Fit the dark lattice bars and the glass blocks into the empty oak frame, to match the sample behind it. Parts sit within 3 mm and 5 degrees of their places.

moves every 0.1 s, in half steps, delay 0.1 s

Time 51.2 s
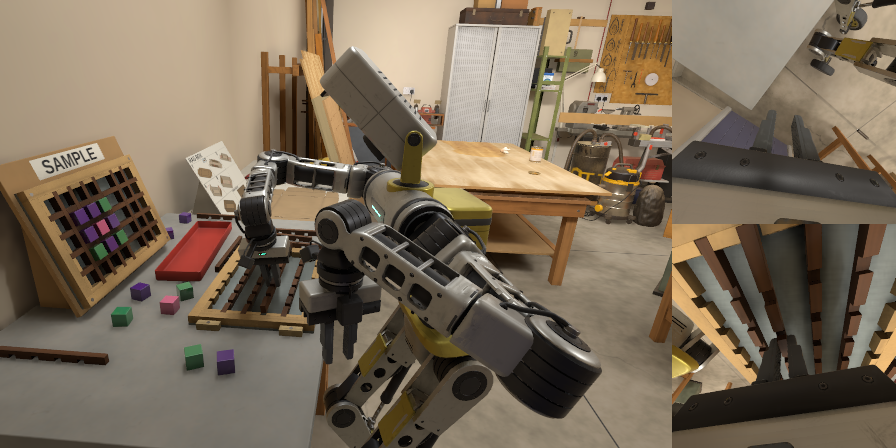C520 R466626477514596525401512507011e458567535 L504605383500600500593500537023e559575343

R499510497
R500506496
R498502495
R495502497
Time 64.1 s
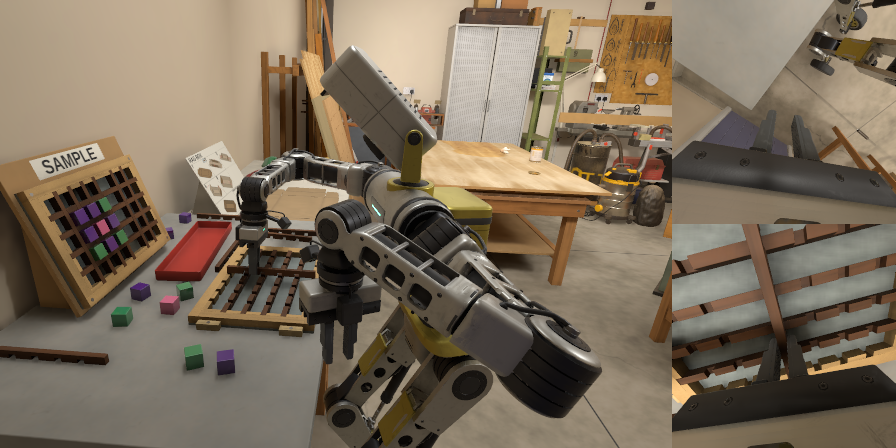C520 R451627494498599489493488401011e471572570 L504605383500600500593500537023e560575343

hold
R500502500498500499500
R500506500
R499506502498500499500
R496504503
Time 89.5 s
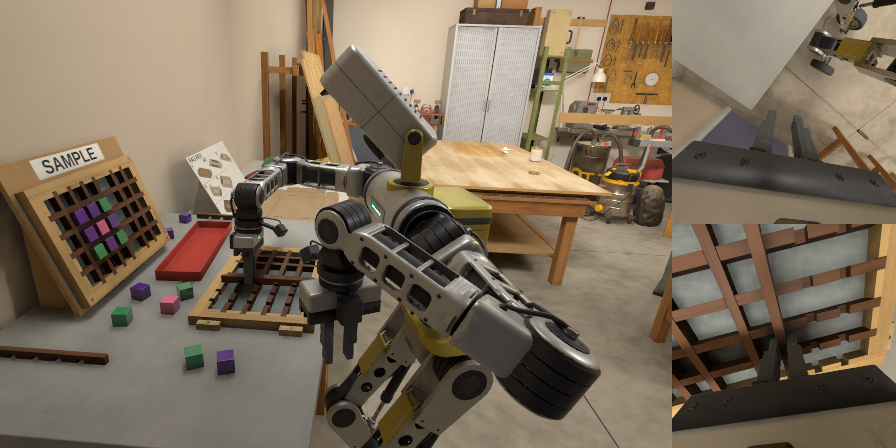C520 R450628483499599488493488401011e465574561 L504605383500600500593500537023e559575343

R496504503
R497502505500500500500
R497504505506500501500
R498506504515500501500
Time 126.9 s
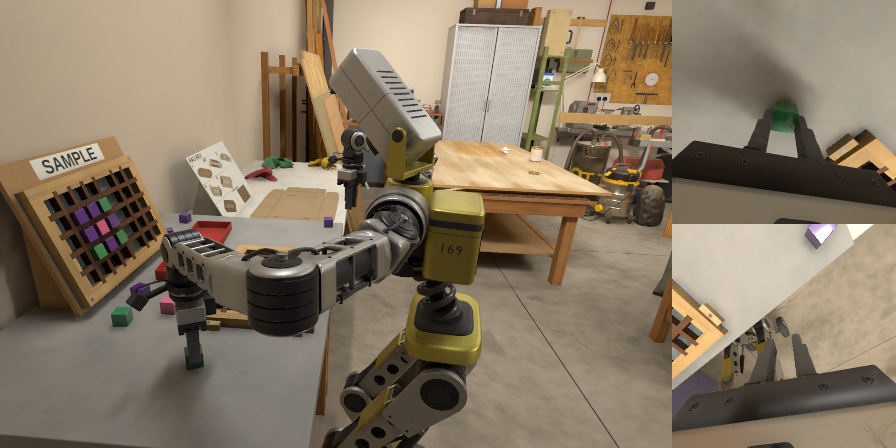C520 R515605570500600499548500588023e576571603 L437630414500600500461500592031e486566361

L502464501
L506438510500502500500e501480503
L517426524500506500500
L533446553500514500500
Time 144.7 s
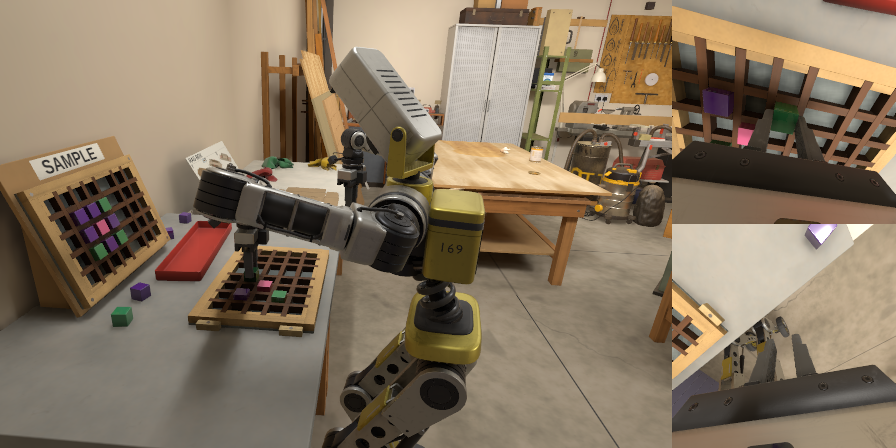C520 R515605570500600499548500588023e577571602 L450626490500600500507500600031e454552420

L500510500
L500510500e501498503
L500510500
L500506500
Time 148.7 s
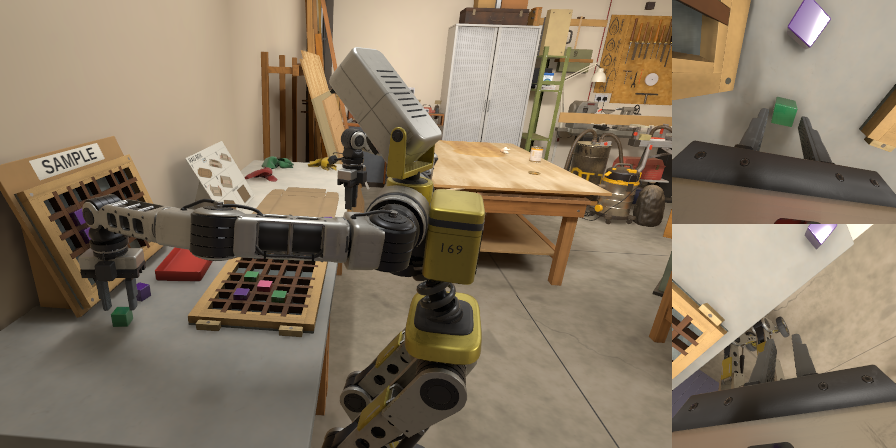C520 R515605570500600499548500588023e577571602 L388626445500600500600500507043e452567413

L500520500500502500500
L500510500
hold
hold
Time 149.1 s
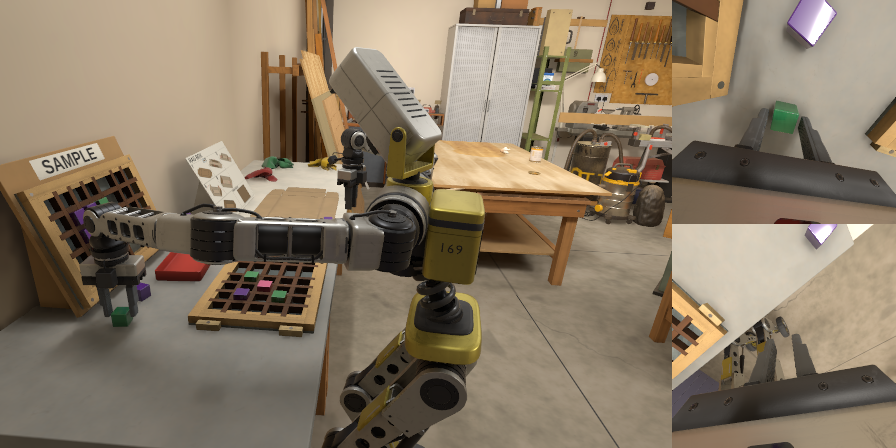C520 R515605570500600499548500588023e577571602 L388630446501600500600499506043e452569413

L500500500500500500460
L500500500500500500460
L500500500500500500469
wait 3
L500482500
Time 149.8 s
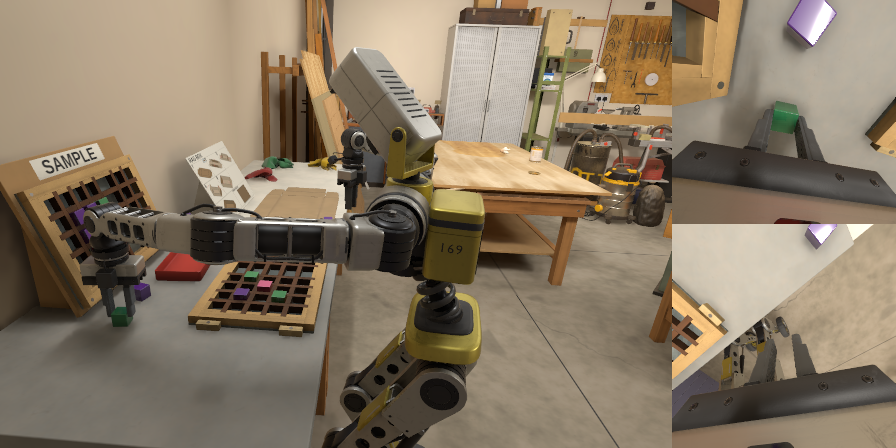C520 R515605570500600499548500588023e577571602 L388630446501600500600499506031e452569413

L502462501
L512436506
L530426516
L559444530500502500500e514456460
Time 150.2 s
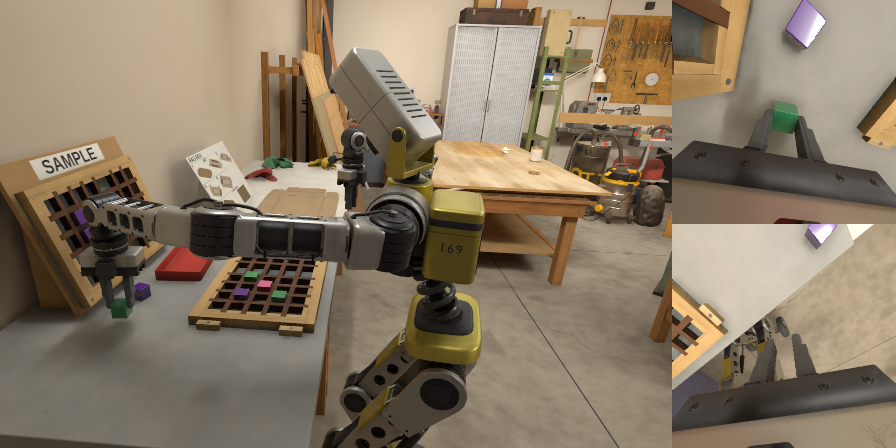C520 R515605570500600499548500588023e577571602 L389623446501600500600499506031e453565412

L589476546500504500500e517466450
L609496555501506498500e515480454
L619500557501506498500e514484464
L622500561501504498500
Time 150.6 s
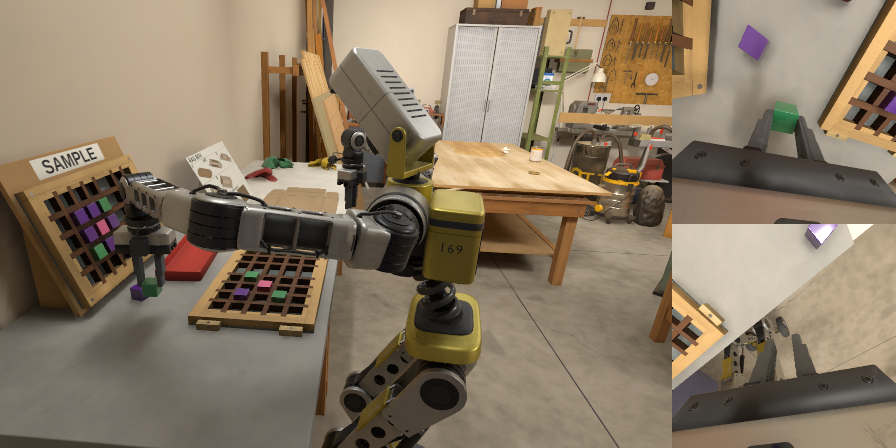C520 R515605570500600499548500588023e577571602 L406615455500600500600500504031e456558403

L623500562501504498500
L621500563501506498500
L621500563501506498500
L622500564501506498500
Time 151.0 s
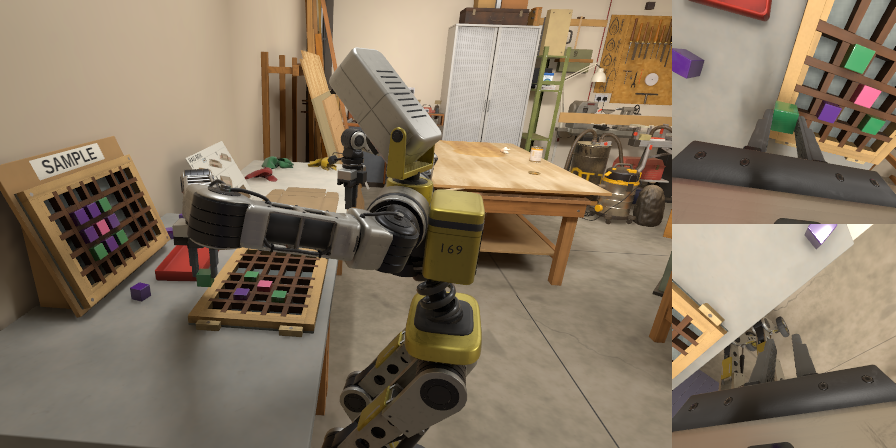C520 R515605570500600499548500588023e576571603 L435615469500600500600500499031e457554401

L623500562501506498500e493480544
L621500563501506498500e493476557
L614504557499506497500
L593518546
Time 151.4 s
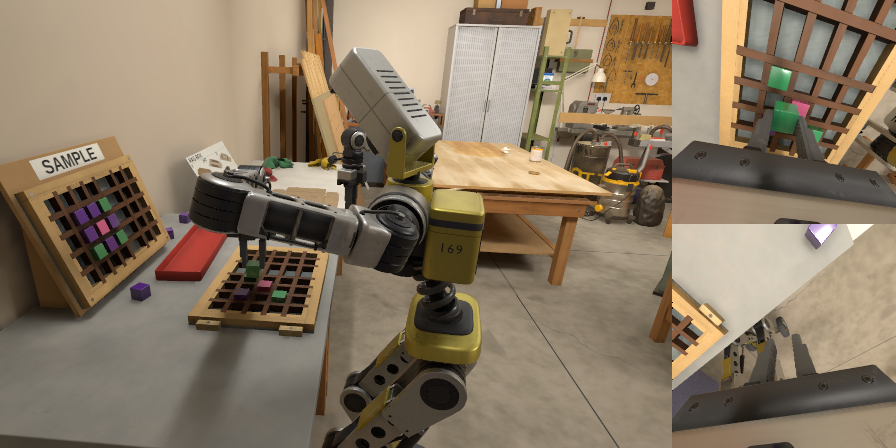C520 R515605570500600499548500588023e576571603 L457615480500600500600500496031e456551408

L567530535501502498500
L537530519
L516524508500502500500
L504516502
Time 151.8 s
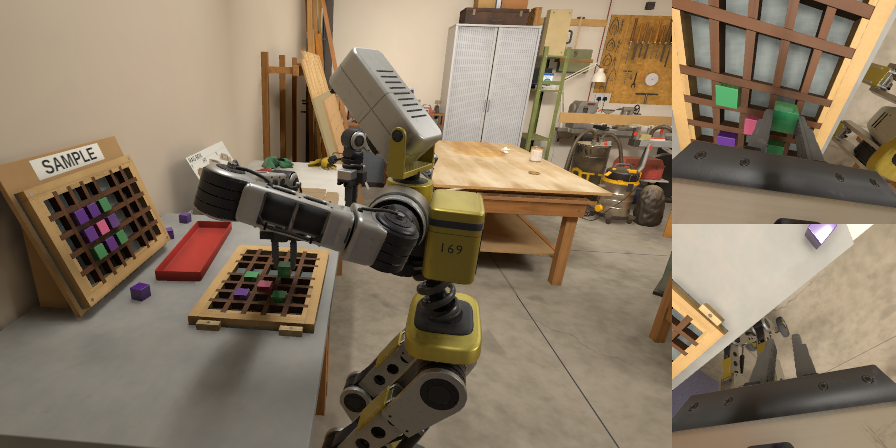C520 R515605570500600499548500588023e576571602 L472620488501600500600499494031e455551419

L500510500
hold
L499502502
hold
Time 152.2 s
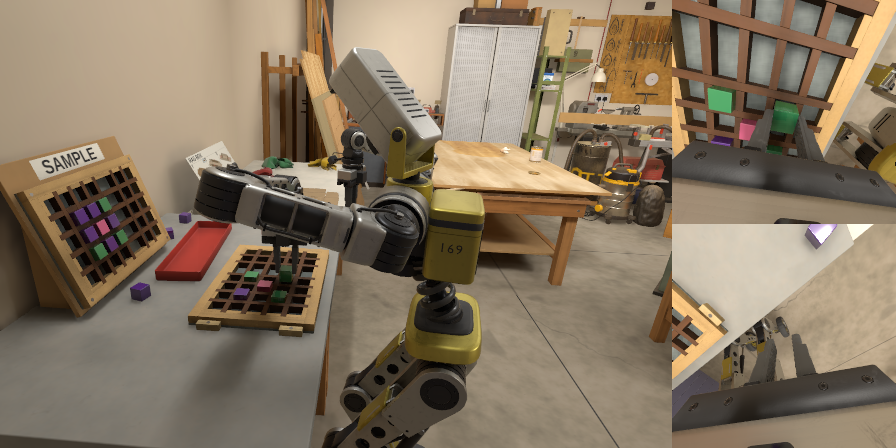C520 R515605570500600499548500588023e577571602 L473623488501600500600499493031e454552420

hold
hold
L500502500
L498506499502500501500
L498510499
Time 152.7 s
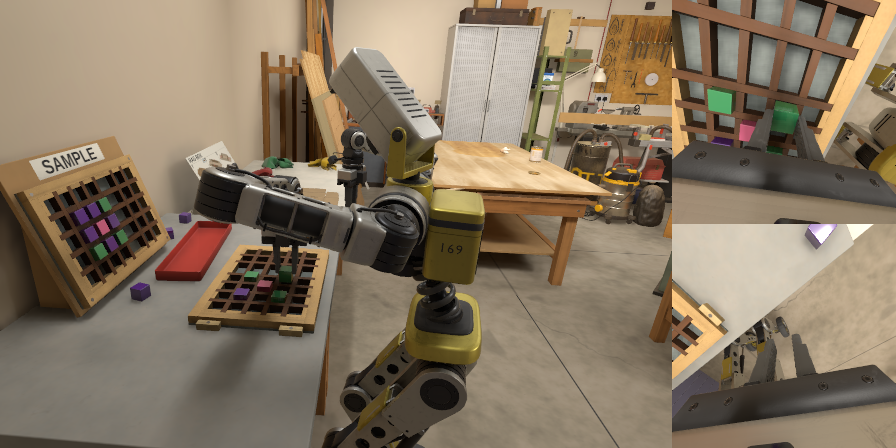C520 R515605570500600499548500588023e577571602 L473623488501600500600499493031e454552420

L500510500
L500510500
L500512500
L500512500
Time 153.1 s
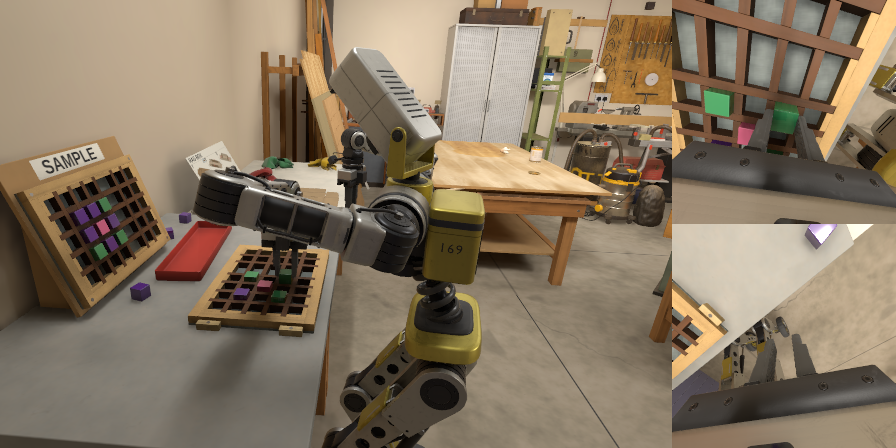C520 R515605570500600499548500588023e577571602 L472625488500600501600500493031e454554420

L500510500
L500510500
L500510500
L500508500
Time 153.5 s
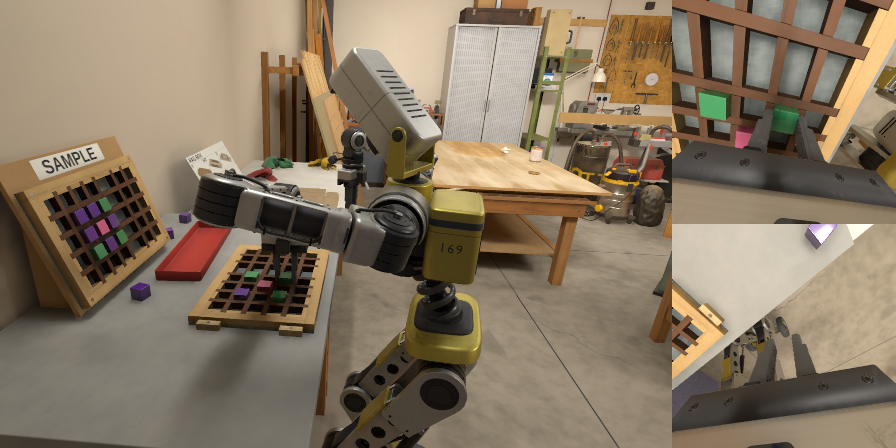C520 R515605570500600499548500588023e577571602 L472628488500600501600500493031e454555420

hold
hold
L500500500
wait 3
L500500500500500500512
hold
hold
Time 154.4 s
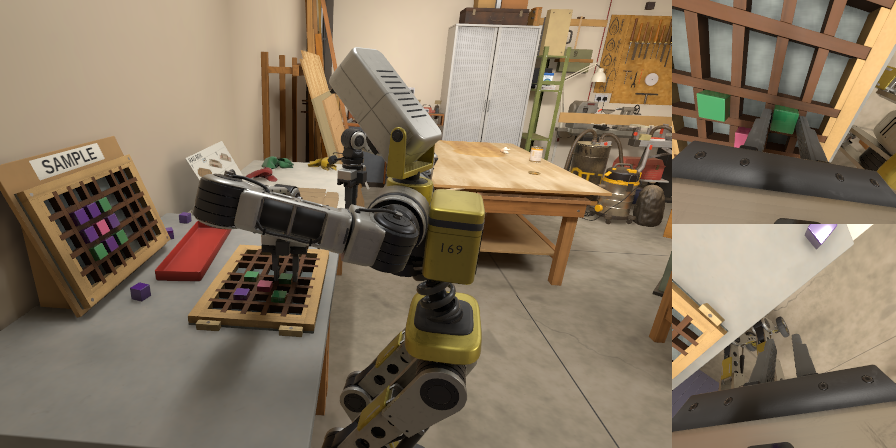C520 R515605570500600499548500588023e577571602 L472628488500600500600500493043e453555420

hold
L500496500
L498484499
L489470499500494500500
L469464495500486500500
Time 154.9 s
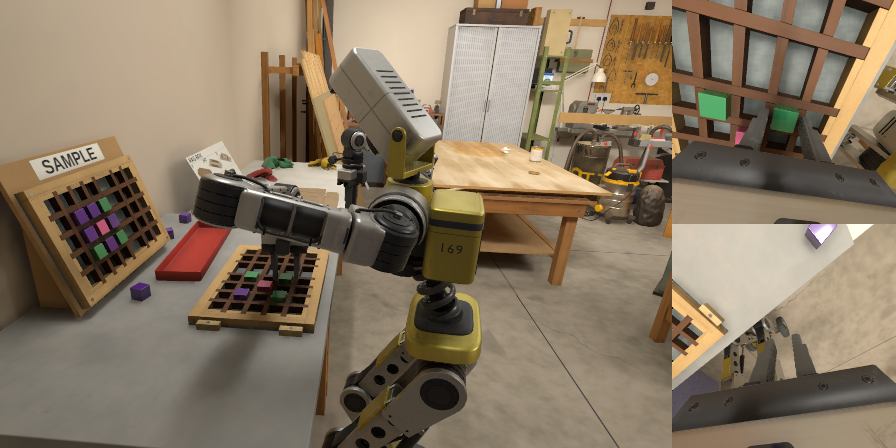C520 R515605570500600499548500588023e577571602 L472627488500600501600500493043e454555420

L441468487500476500500
L410482482500462500500
L388494478500452500500
L377500477500448500500
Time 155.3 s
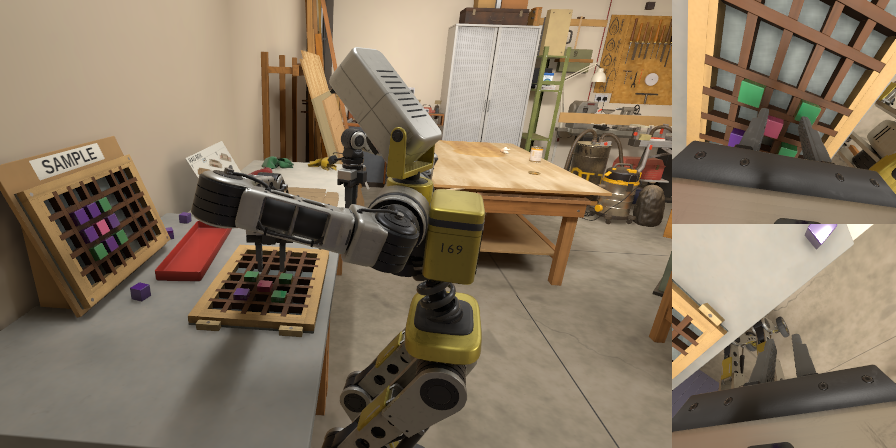C520 R515605570500600499548500588023e577571602 L457621485500600501599500516043e455554413

L375500476500446500500
L372502476502444501500e499506497
L372502478506444505500
L369500479511446510500
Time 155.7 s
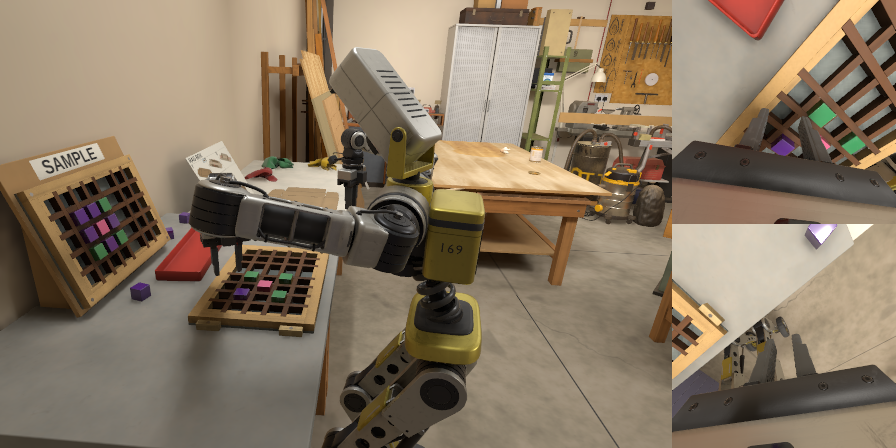C520 R515605570500600499548500588023e577571602 L434621481501600501587499549043e454556411

L369500479513446514500
L367500478513446518500
L372504481512448520500
L388510482510454519500
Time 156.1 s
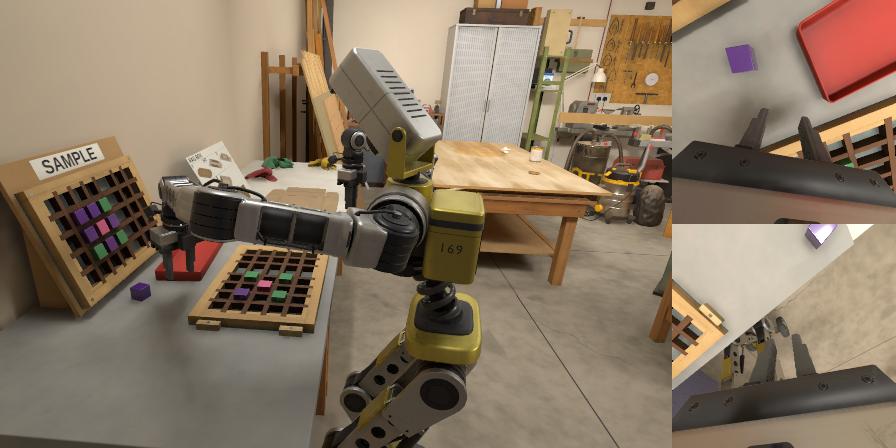C520 R515605570500600499548500588023e577571602 L406621476490599508561499579043e453559413

L410514487509464518500
L443510493504478513500
L472506497503488508500
L490504502
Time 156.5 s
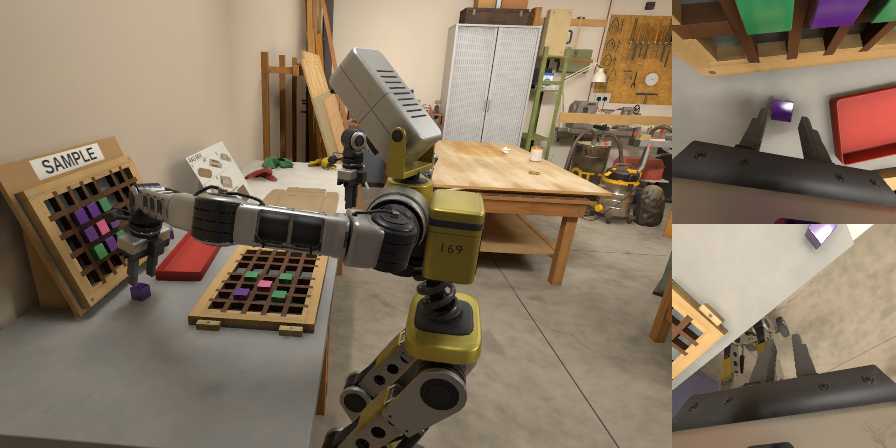C520 R515605570500600499548500588023e577571602 L387623473477597510538500592043e452563418

L497504501
hold
hold
L500510500498496499500
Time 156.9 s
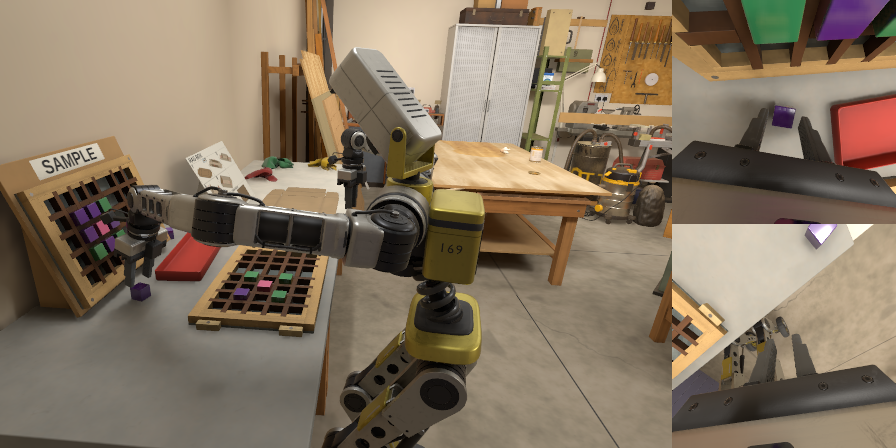C520 R515605570500600499548500588023e577571602 L386623473475596510536500593043e452563418

L501520503498492499500
L501526503498492499500
L500524500
L500518500
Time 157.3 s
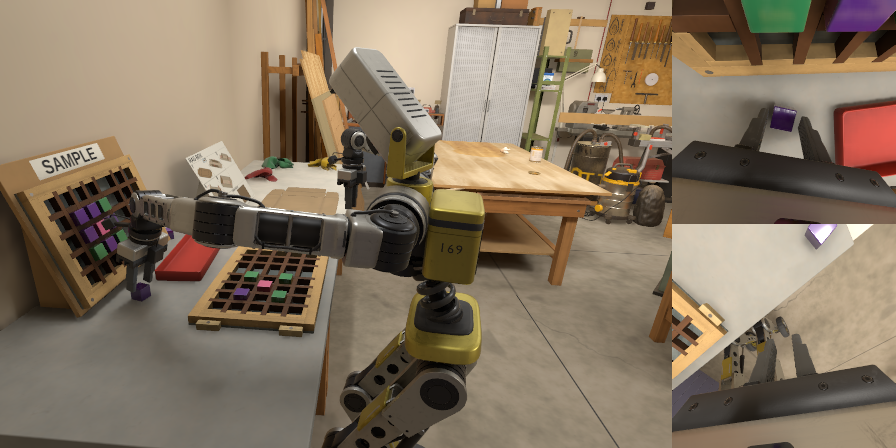C520 R515605570500600499548500588023e577571602 L386628473476597508532500595043e452565420

L500510500
L500504500
hold
L500500500500500500460
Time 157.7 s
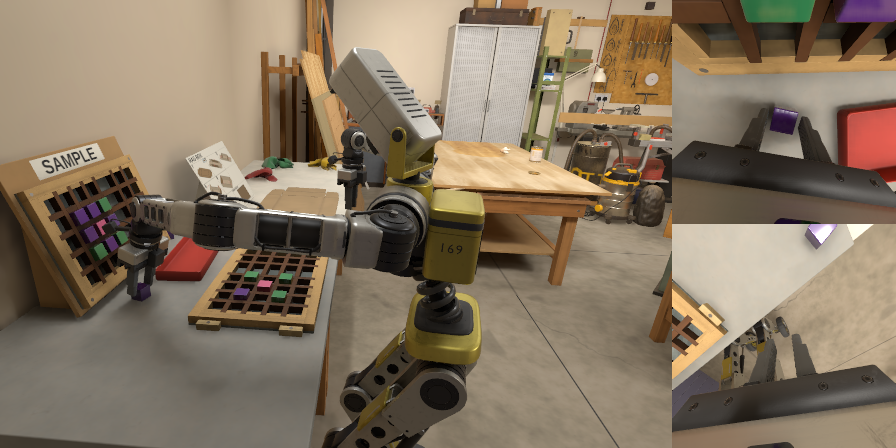C520 R515605570500600499548500588023e577571602 L386630473476597508532500595043e452566420

L500500500500500500460
L500500500500500500468
hold
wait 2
L500482500
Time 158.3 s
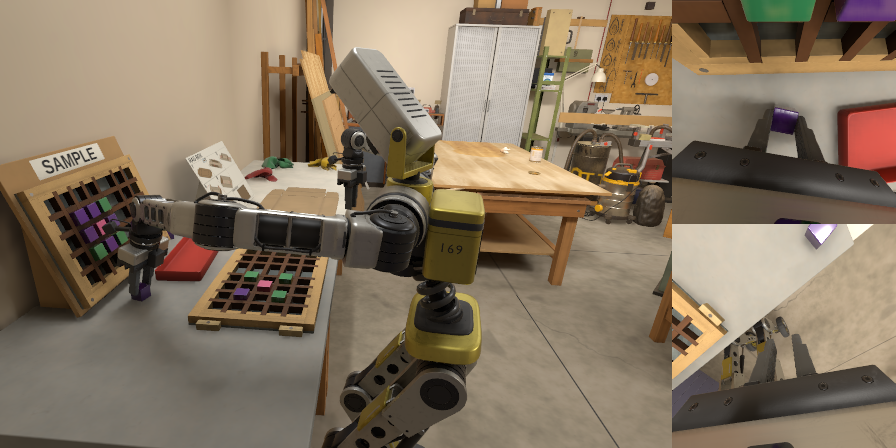C520 R515605570500600499548500588023e577571602 L386630473476597508532501595031e452566420

L502462501
L512436502501498498500
L532426503501496498500
L564446506500492500500e514450460
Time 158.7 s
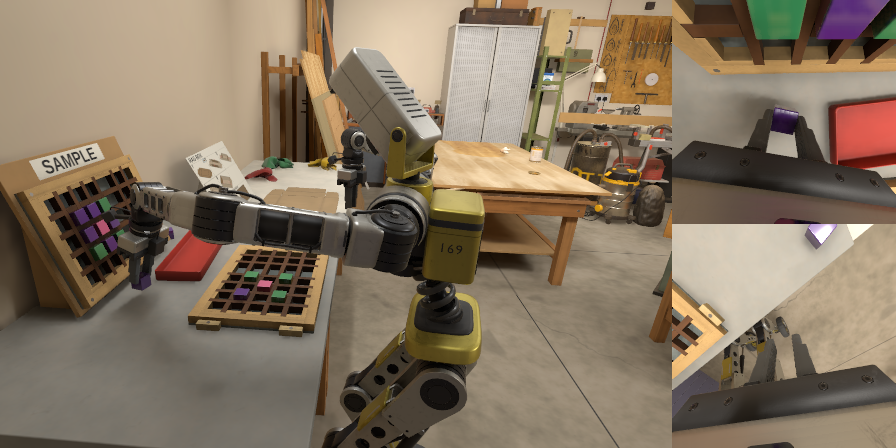C520 R515605570500600499548500588023e577571602 L389618473476597508530500595031e453560417

L595476509500490500500e516454452
L617496509500488500500
L630500511499486497500
L633500513499484497500
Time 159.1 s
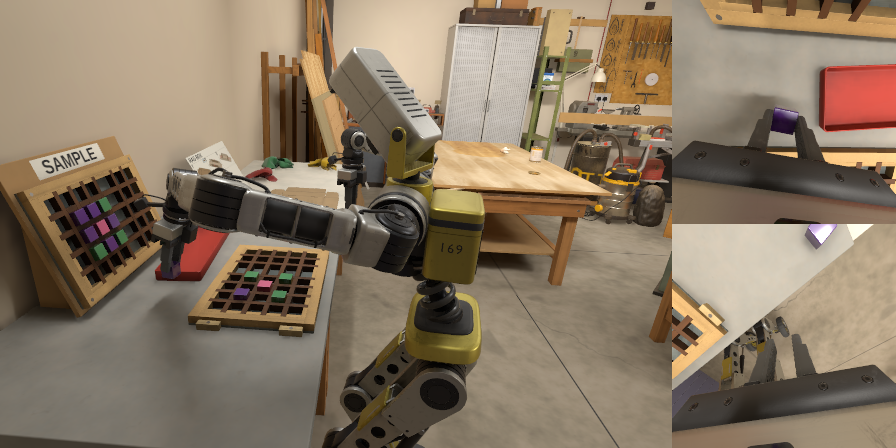C520 R515605570500600499548500588023e577571602 L408615475474596506523500597031e455553409

L633500513499484497500
L630502511500484500500
L622506512500486500500e509472509
L599520509499490497500
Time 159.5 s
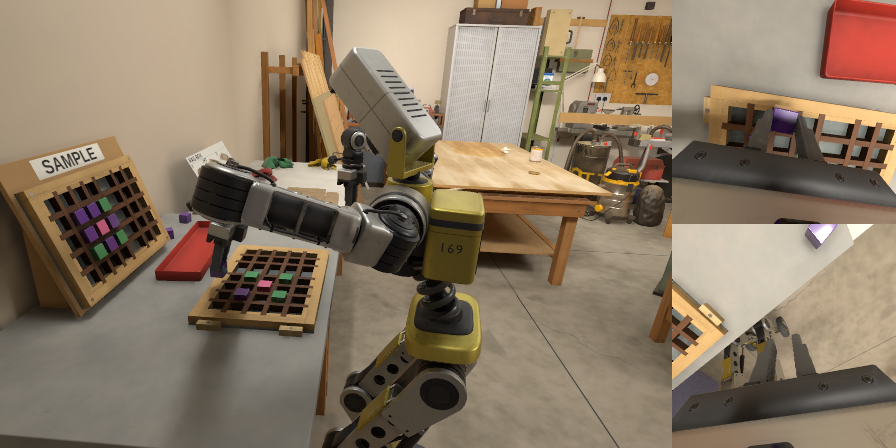C520 R515605570500600499548500588023e577571602 L436615477474596503512500599031e458547405

L571532506499492497500
L538534504
L516526504
L505516503
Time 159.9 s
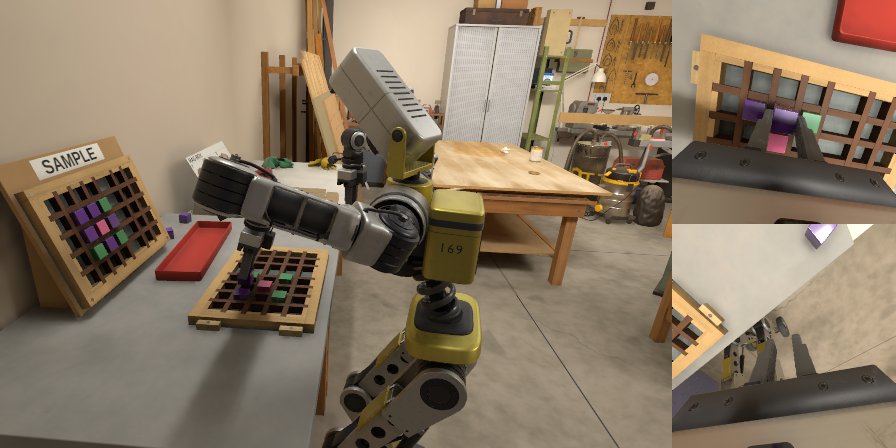C520 R515605570500600499548500588023e577571602 L449621478474597502507500600031e458546409

L502508501
L500504500
hold
L500502500
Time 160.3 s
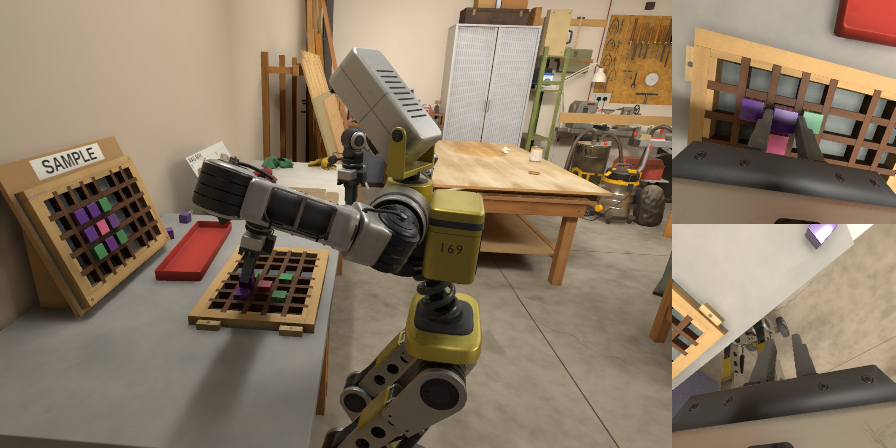C520 R515605570500600499548500588023e577571602 L449623479475597502507500600031e457547409

hold
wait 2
L498502499
L499506497
L499508497500498500500
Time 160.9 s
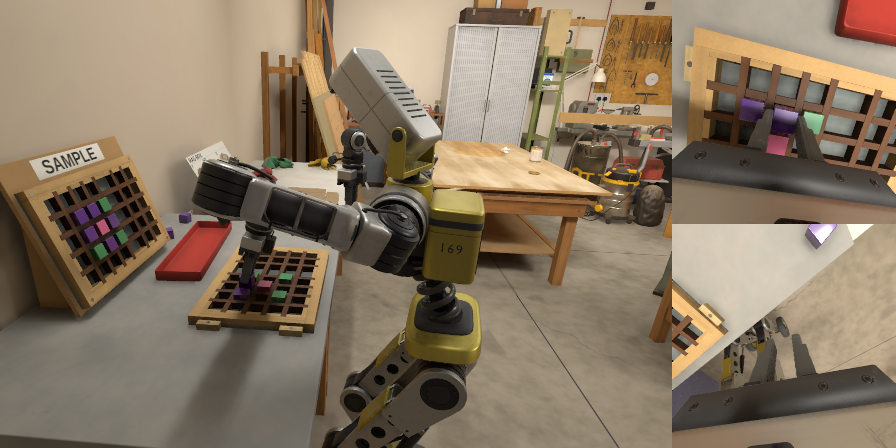C520 R515605570500600499548500588023e577571602 L449623479475597502507500600031e457547409

L500510500
L500510500
L500510500
L500510500
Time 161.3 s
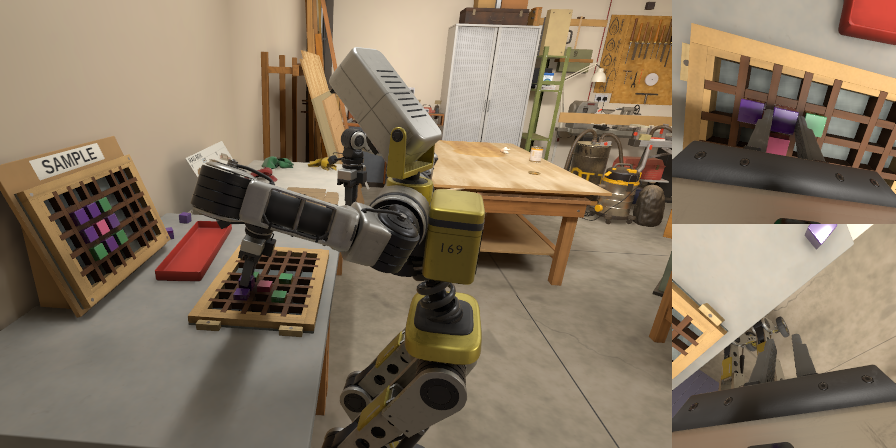C520 R515605570500600499548500588023e577571602 L449625478475597501507500600031e457548410

L500510500
L500510500
L500510500
L500508500
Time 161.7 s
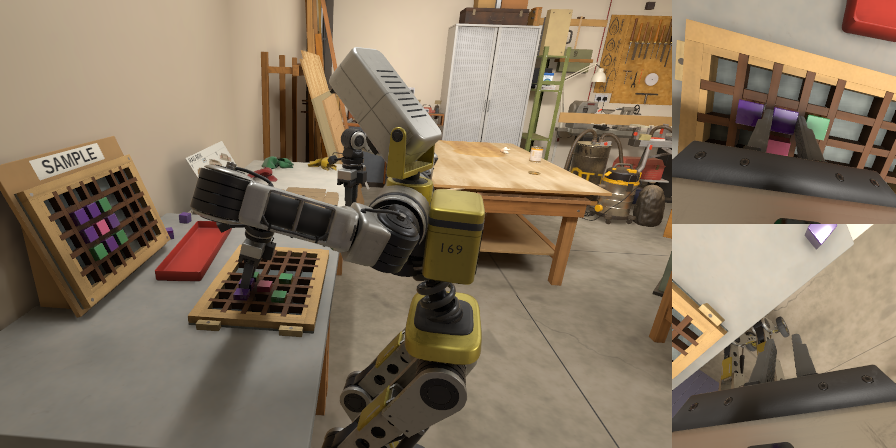C520 R515605570500600499548500588023e577571602 L449627478475597501506500600031e456549410

hold
hold
L500502500500500500510
L500502500500500500504
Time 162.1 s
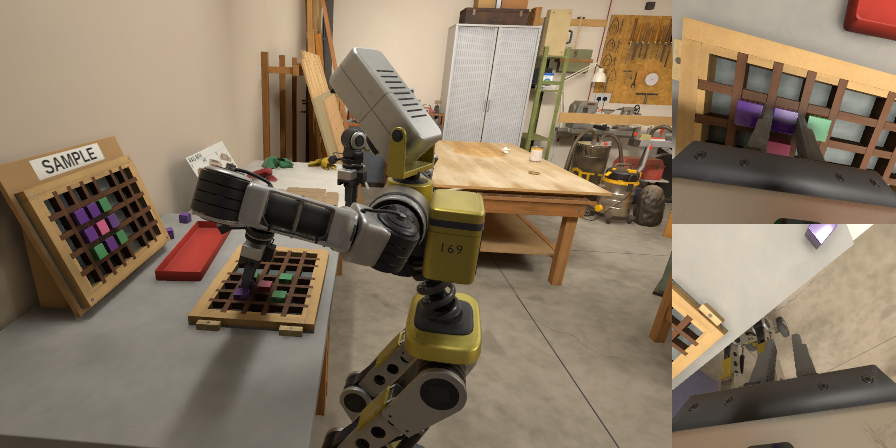C520 R515605570500600499548500588023e577571602 L449628478474597501506500600031e456550410

hold
hold
R498502504500498500520 L500492500
R495506509500496500500 L501478498
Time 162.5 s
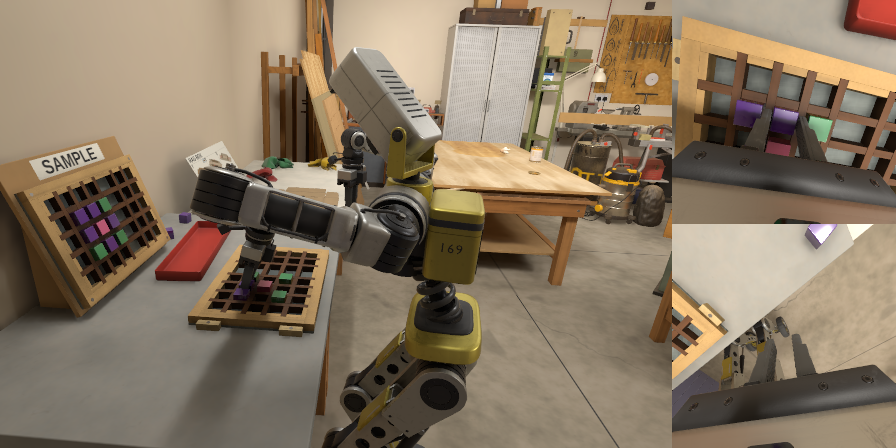C520 R515605571500600499547500588038e577571602 L449628478474597501506500600035e456550410

R486514527500488500500 L506454485501500498500
R474524550500474500500 L511424465501500494500
R464534574500462500500 L521410439499500488500e541464422
R454538593500454500500 L531412410499500481500
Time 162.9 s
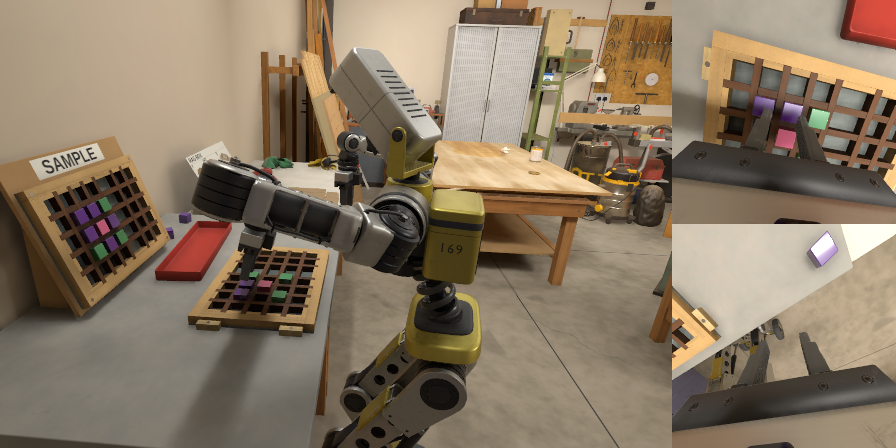C520 R511609578500600499535501594043e577571602 L451616473477597502507500600035e459546404

R449540602502448501500 L538436391498500478500
R448540599502448501500 L540468381499500477500
R457540583502456501500 L540492379498500478500
R468538562501468503500 L541500377497500480500
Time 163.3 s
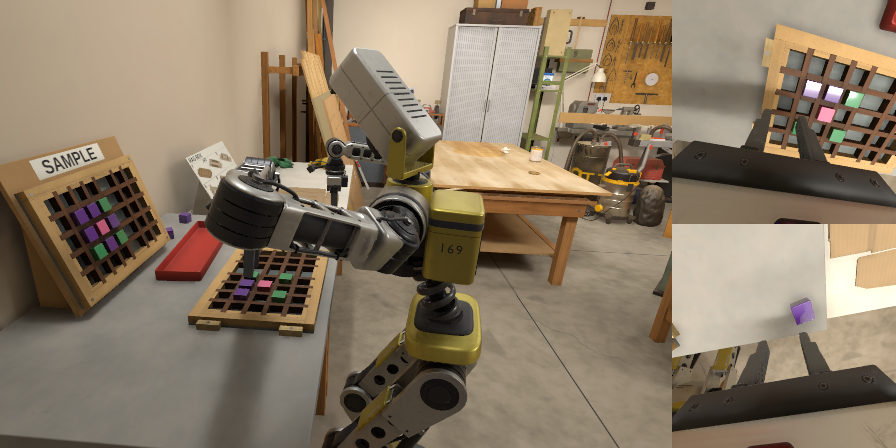C520 R501618599501600499500501600043e573572603 L458605450492600501507499600035e471546381

R481530537501480503500 L540500376498500487500
R491518518502492501500 L537500377
R495508504 L534502387497500496500
R500504500 L529502405
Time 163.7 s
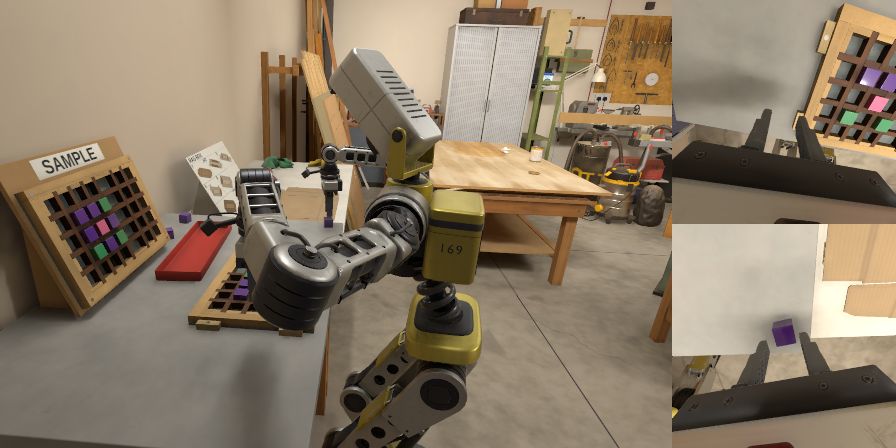C520 R497623606500600500488500599043e569573604 L467605425499600501507499600035e490561360

R500504500 L521502430
R500502500 L512502459
L506500480
L501500494
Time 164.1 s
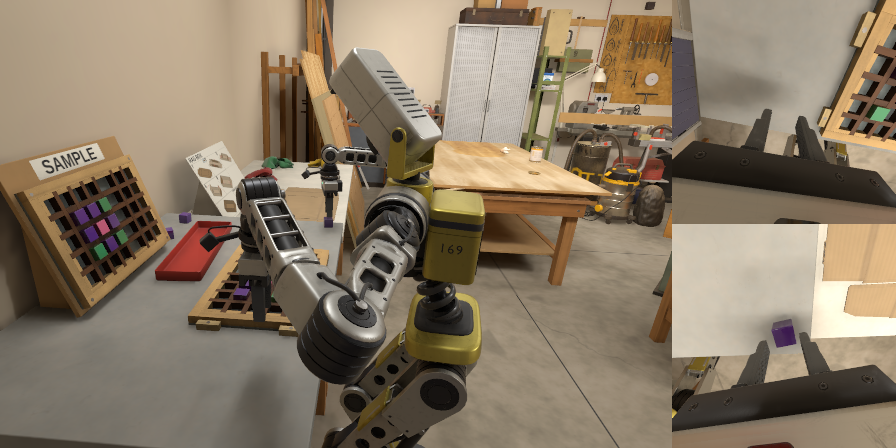C520 R497624605500600500488500599043e569573604 L470605412500600500507500600035e504574353

L499500497
hold
hold
R501510498
R501520498
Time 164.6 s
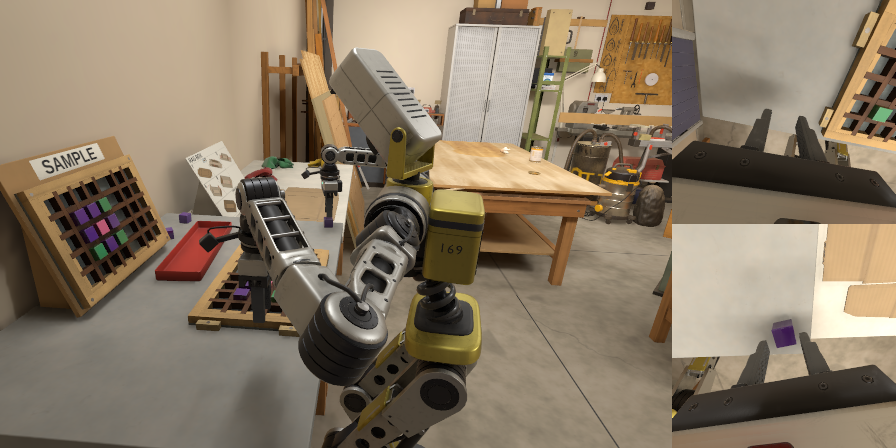C520 R497624605500600500488500599043e569573604 L470605412500600500507500600035e504574352

R503526499
R502526501
R500518500
R500510500
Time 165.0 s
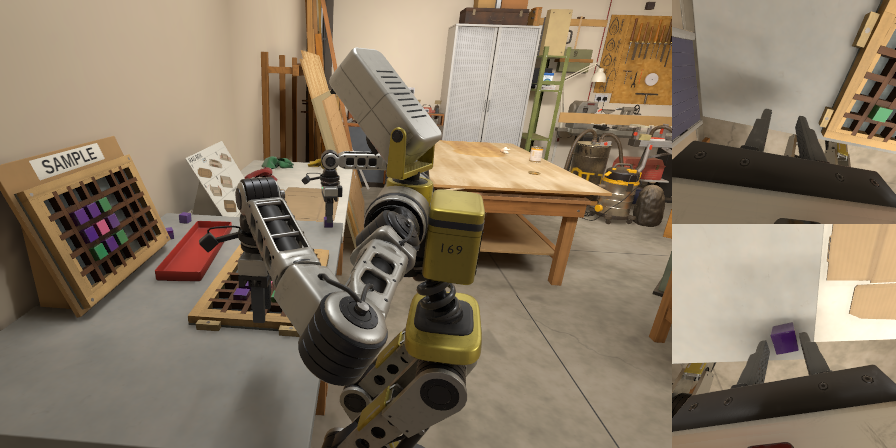C520 R498629605500600500488500599043e570574604 L470605412500600500507500600035e504574352

hold
hold
R500500500500500500460
R500500500500500500460
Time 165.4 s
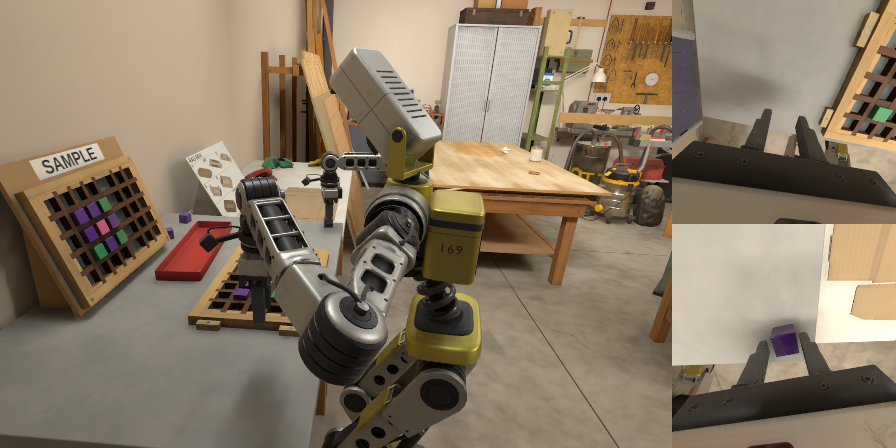C520 R498630605500600500488500599043e570574604 L470605412500600500507500600035e504574352

R500500500500500500462
hold
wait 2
R500482500
R499462497
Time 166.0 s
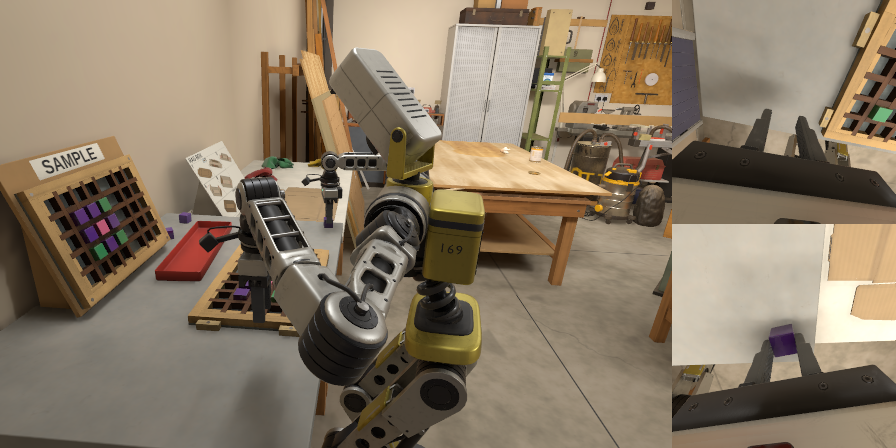C520 R498629605500600500488500599031e570574604 L470605412500600500507500600035e504574352

R494438486
R490428468500502500500
R479446437500504500500
R471476408500504500500
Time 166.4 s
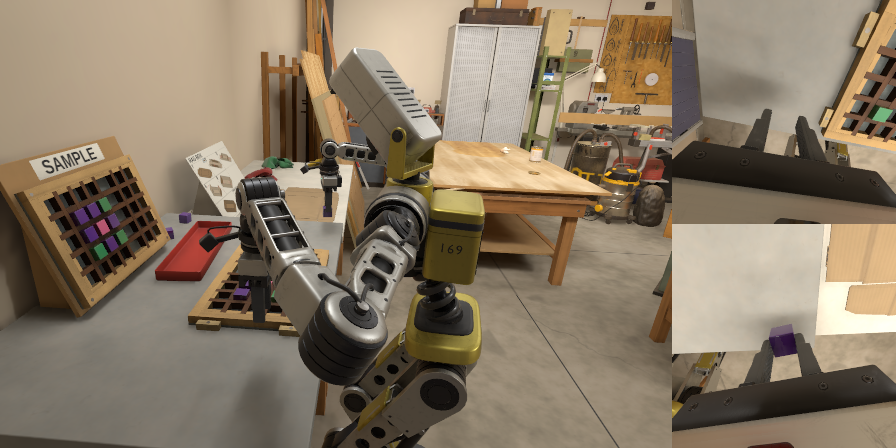C520 R496617600500600500489500599031e568573604 L470605412500600500507500600035e504574352

R464494387500504500500e440500507
R461500376500506500500e424498503
R461500371500506500500e409500498 Le500502500
R461500371498506499500e398502492
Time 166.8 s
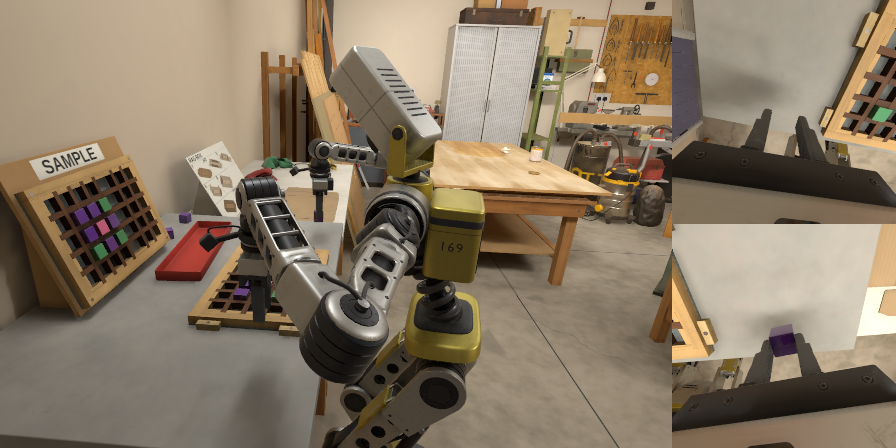C520 R488615576500600501493499600031e556573605 L470605412500600500507500600035e505573352

R460500373497506501500e390502481
R460500373499506502500e383500469
R461500371500506500500e377498459
R459500371500506500500
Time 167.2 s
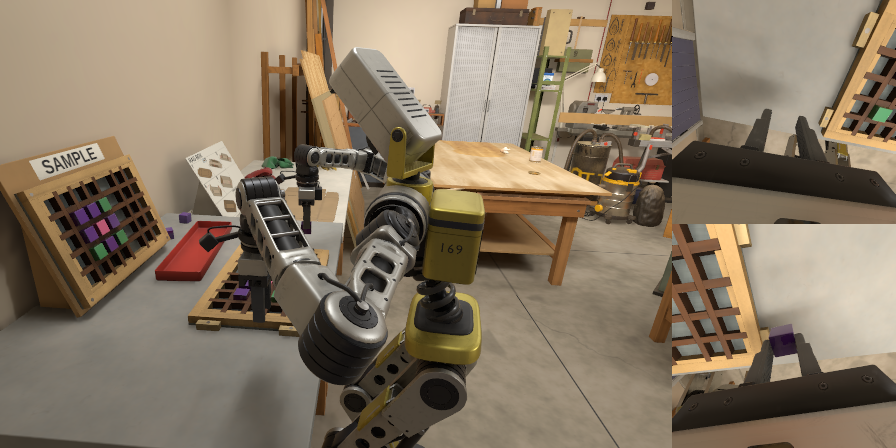C520 R479615545500600501498499600031e525573599 L470605412500600500507500600035e504574352

R460500373497508501500
R460498373497508501500
R460498373499506502500
R458500372499506502500
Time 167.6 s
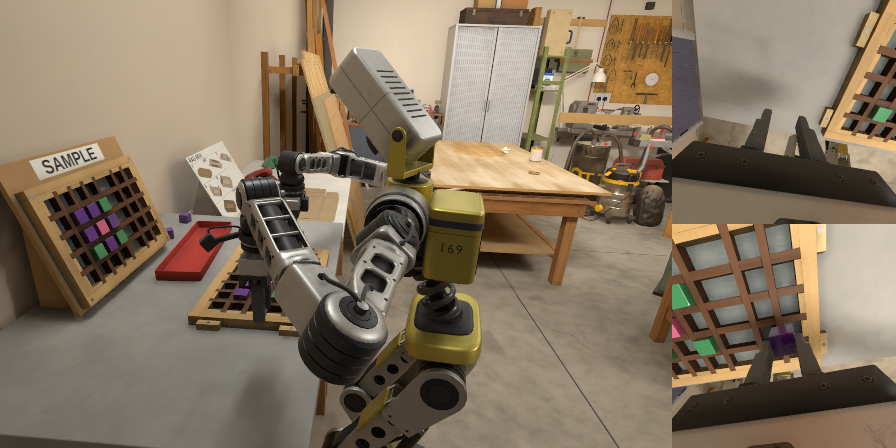C520 R472615521501600500502500600031e507573587 L470605412500600500507500600035e504574353

R459500375499506502500e423486397
R463504381499506502500
R469516403499504502500
R477530432
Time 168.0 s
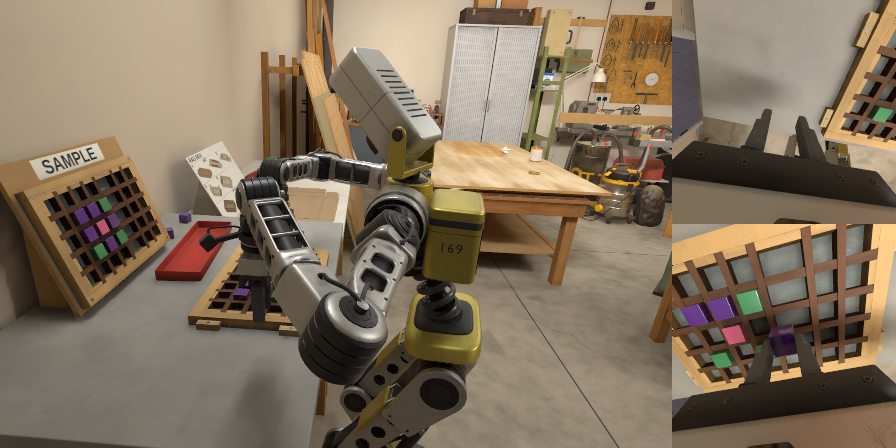C520 R464616495500600500507500600031e490571565 L470605411500600500507500600035e504574352

R487530464499502502500
R495526488
R498516499
R497508501
